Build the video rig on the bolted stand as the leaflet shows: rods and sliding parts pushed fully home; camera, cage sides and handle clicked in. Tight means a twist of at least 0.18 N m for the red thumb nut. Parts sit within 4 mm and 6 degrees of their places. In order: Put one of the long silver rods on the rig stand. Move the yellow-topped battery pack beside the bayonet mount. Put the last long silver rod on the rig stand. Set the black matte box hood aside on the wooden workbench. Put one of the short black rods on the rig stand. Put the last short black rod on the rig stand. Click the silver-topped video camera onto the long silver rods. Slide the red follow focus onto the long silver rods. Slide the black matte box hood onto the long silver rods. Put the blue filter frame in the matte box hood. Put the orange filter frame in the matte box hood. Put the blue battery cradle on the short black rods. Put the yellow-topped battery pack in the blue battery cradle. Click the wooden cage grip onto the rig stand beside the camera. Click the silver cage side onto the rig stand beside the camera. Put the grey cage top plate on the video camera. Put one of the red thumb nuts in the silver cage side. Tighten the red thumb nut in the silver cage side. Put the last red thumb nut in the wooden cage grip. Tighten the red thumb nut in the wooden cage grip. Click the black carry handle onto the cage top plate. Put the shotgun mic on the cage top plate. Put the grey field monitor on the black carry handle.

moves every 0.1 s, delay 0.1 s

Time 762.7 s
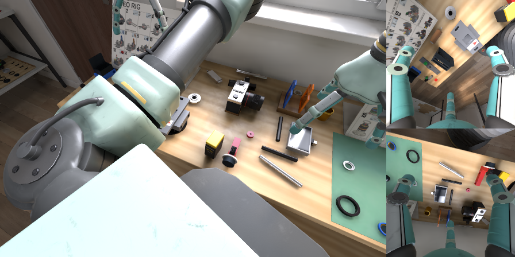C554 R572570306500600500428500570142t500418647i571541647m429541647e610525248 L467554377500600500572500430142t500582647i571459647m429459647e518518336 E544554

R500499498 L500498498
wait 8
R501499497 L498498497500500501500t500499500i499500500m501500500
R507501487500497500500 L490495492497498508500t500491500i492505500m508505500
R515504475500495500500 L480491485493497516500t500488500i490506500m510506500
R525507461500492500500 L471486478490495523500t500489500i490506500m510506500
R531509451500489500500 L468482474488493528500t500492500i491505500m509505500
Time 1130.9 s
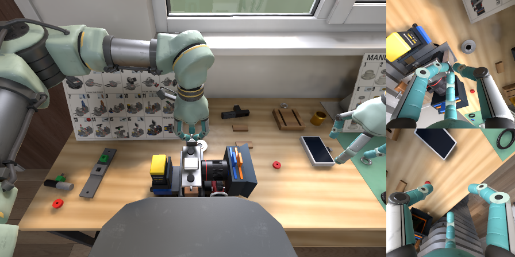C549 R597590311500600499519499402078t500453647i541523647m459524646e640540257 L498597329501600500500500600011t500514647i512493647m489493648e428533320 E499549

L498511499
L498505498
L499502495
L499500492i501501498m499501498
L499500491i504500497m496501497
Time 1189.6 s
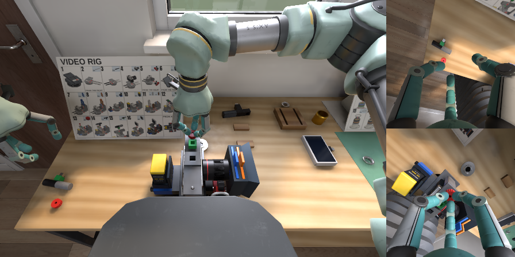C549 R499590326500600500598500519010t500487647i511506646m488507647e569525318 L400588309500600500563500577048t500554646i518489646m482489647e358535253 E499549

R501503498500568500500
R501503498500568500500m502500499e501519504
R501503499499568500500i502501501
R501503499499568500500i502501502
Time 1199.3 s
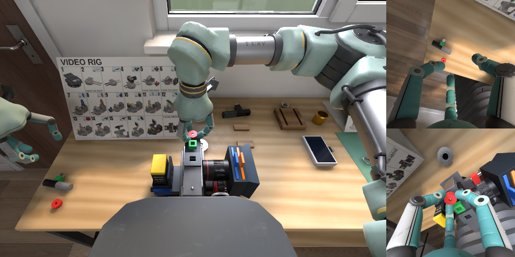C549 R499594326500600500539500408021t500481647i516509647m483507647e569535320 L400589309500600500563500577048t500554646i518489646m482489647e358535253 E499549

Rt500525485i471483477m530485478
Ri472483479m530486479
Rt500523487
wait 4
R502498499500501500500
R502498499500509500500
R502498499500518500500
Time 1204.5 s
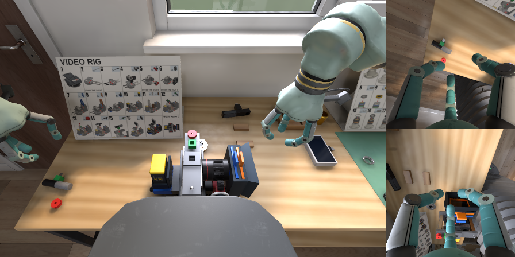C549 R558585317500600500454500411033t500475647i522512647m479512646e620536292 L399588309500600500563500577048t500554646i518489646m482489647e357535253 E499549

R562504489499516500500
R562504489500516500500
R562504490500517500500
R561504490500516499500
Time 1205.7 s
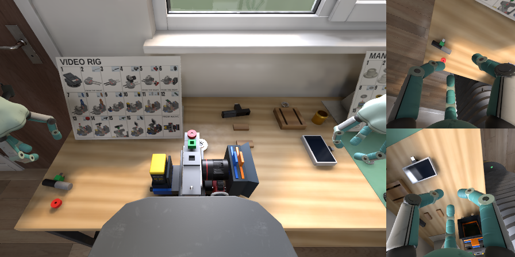C549 R599588311500600500424500435033t500475647i522512647m479512646e641542256 L399588309499600500563500577048t500554646i518489646m482489647e357535253 E499549

B499500500
B490500500
B475501499
B460502499
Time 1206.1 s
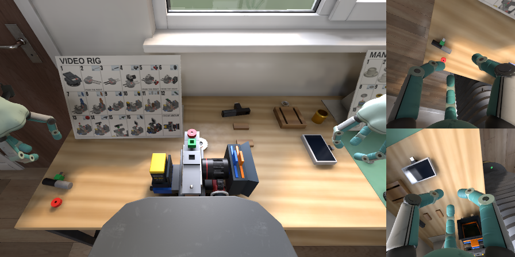C550 R599589310501600499424500435033t500475647i522512647m479512646e641542255 L399589308499600499563501577048t500554646i518489646m482489647e357535252 E499549

B453503499
B454502499
R500499501 B464502499
B481501499
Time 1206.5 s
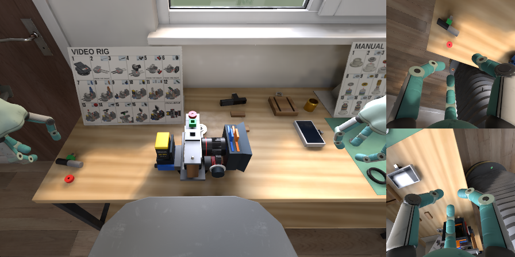C549 R599588311501600501424501435033t500475647i522512647m479512646e641543260 L400588309500600501563499577048t500554646i518489646m482489647e357535257 E499549

hold
hold
hold
hold
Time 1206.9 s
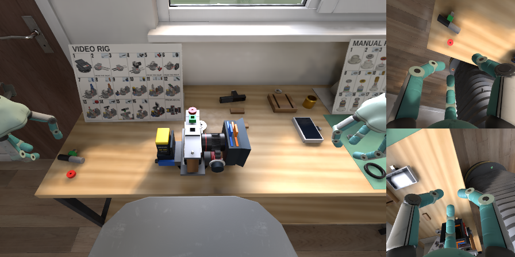C549 R599589312501600499424500435033t500475647i522512647m479512646e641542256 L399589309499600499563501577048t500554646i518489646m482489647e357534253 E499549

hold
hold
hold
hold
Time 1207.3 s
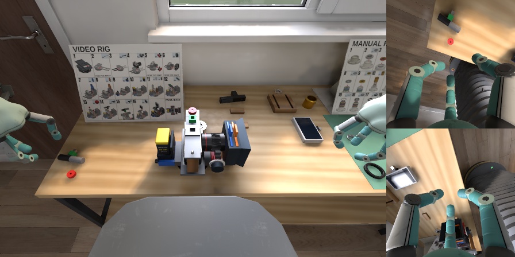C549 R599588311500600500424501435033t500475647i522512647m479512646e641542257 L399588309500600500563500577048t500554646i518489646m482489647e357535254 E499549

hold
hold
hold
Re500495501 L500503499500501500500t500498500i503499500m497498500e500496502
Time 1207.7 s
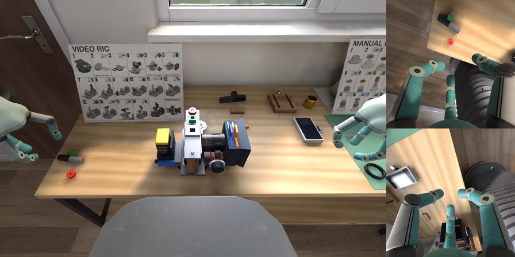C549 R599588311501600500424500435033t500475647i522512647m479512646e641542256 L399588309499600500563500577048t500554646i518489646m482489647e357535253 E499549

L499509501500502500500t500489500
L499515502500503500500t500488500
L498520502500503500500t500488500
L498523503500504500500t500488500
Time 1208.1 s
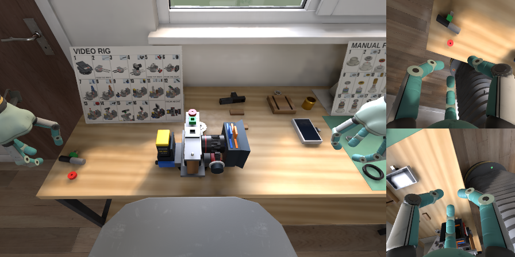C549 R599590311500600500424500435033t500475647i522512647m479512646e641543256 L399594310499600500565501576045t500544646i521488646m479488647e357536254 E499549

L498525504500505500500t500488500
L498527504501505500500t500488500
L498529504501505499500t500497500i499500500m501501500
L498529504501505499500t500497499i494503498m506504498
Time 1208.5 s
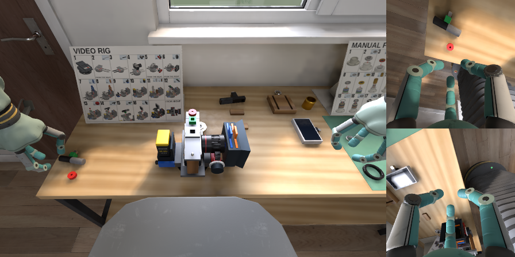C549 R599590311500600500424500435033t500475647i522512647m479512646e641543256 L399603311499600500569501572036t500530647i521488646m479488647e357539255 E499549

L498528504500505500500t500497500i501500500m499500500
L498525504500505500500t500496499i497502498m503502498
L498523503500504500500t500491498i491505496m509505496
L498519503501504500500t500500501i501499500m499499500
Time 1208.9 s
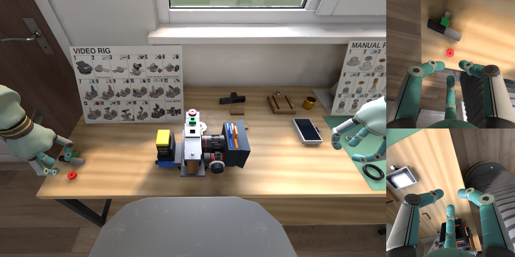C549 R599590311500600500424500435033t500475647i522512647m479512646e641543256 L398613313500600500574500568030t500527646i518490645m482490645e357541257 E499549

L499514502501503500500t500496499i497502499m504502499
L500508501t500502501i507496503m493496503
R500499499
hold
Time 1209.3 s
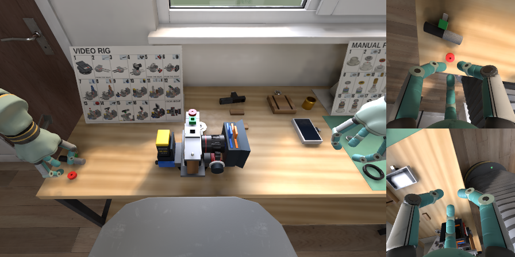C549 R599590311500600500424500435033t500475647i522512647m479512646e641543256 L398619314500600500576500565026t500524646i517490645m483490645e358543258 E499549

hold
hold
L499510499
L498522499
L498530499e503506509
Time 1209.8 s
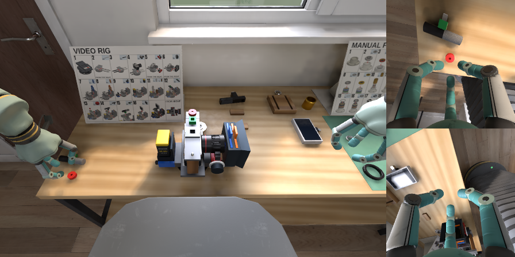C549 R599590311500600500424500435033t500475647i522512647m479512646e641543256 L397619314500600500576500565033t500525646i521488646m479488647e358543258 E499549

L498530499e503506509
L499527499500500500500e503504509
L500524499e502507508
L500515499
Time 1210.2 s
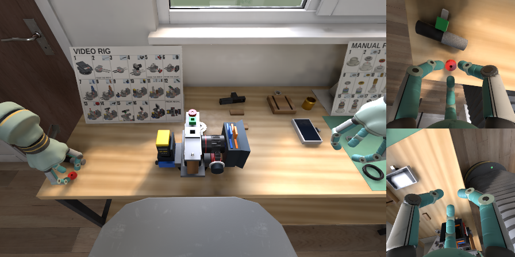C549 R599590311501600500424500435033t500475647i522512647m479512646e641543256 L397630314500600500576500565033t500525646i521488646m479488647e359546261 E499549

hold
hold
hold
hold
Lt500493500i496502500m504503500
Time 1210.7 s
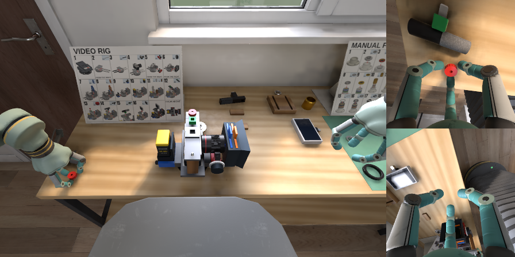C549 R599590311500600500424500435033t500475647i522512647m479512646e641543256 L397634314500600500576500565033t500525646i521488646m479488647e359547262 E499549

Lt500490500
Lt500496500i496502500m504503500
Lt500496500i496503500m505502500
Lt500501500i500501500m501500500
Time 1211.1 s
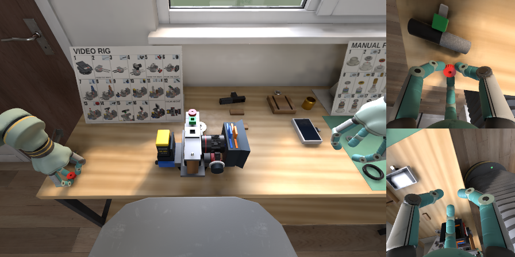C549 R599590311500600500424500435033t500475647i522512647m479512646e641543256 L397634314500600500576500565024t500518646i518489647m482490647e359547262 E499549

Lt500494498i493504497m507504497
Lt500489495i486508492m514508492
Lt500485493i481511489m519511489
Lt500486493
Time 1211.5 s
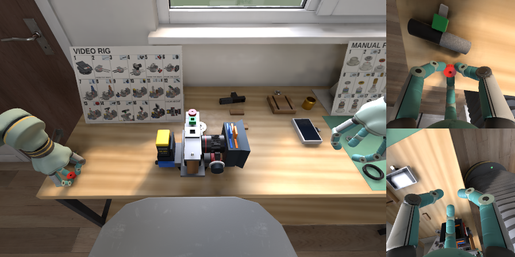C549 R599590311500600500424500435033t500475647i522512647m479512646e641543256 L397634314500600500576500565020t500517646i516491646m484491646e359547262 E499549

hold
Li483510490m517510490
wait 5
L499499499
hold
hold
hold
L500488499
L500477499
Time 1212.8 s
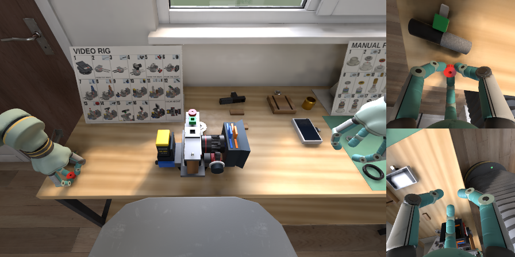C549 R599590311500600500424500435033t500475647i522512647m479512646e641543256 L397634314500600500576500565019t500516646i516491646m484491646e359547261 E499549

L501469499
L501469499
L500478499
hold
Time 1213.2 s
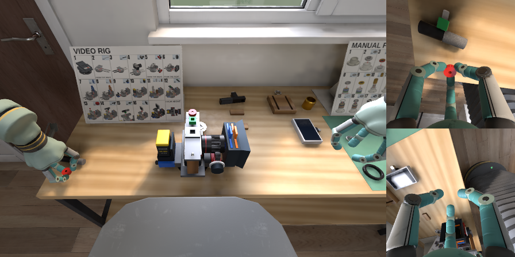C549 R599590311500600500424500435033t500475647i522512647m479512646e641543256 L397626314500600500576500565019t500516646i516491646m484491646e358545259 E499549

L500496499
hold
Lt500486493i482509491
hold
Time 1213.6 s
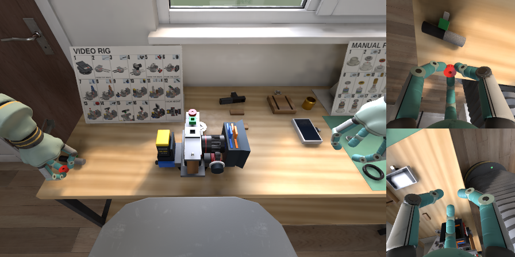C549 R599590311500600500424500435033t500475647i522512647m479512646e641543256 L397623314500600500576500565019t500516646i516491646m484491646e358544258 E499549

hold
L512494499500497500500
L525490499500494500500
L541484499500490500500
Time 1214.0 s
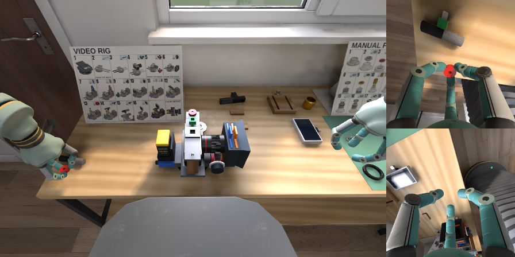C549 R599590311501600500424500435033t500475647i522512647m479512646e641543256 L399622314500600500575500567019t500516646i516490646m484491646e358544259 E499549

L552481498500488500500e515488534
L558478498500486500500
L560477497500485500500
L560477497500485500500
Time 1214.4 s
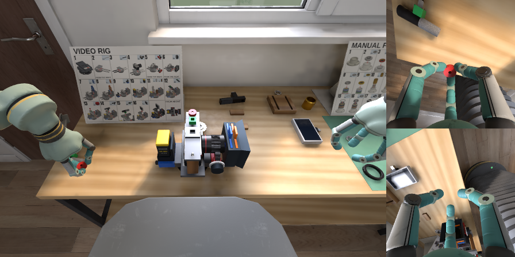C549 R599590311501600500424500435033t500475647i522512647m479512646e641543256 L417616314500600500564500577019t500516646i516490646m484491646e362541269 E499549

L560477497500485499500
L560477498500485499500
L560477497500485499500
L560477497500485500500e545487546
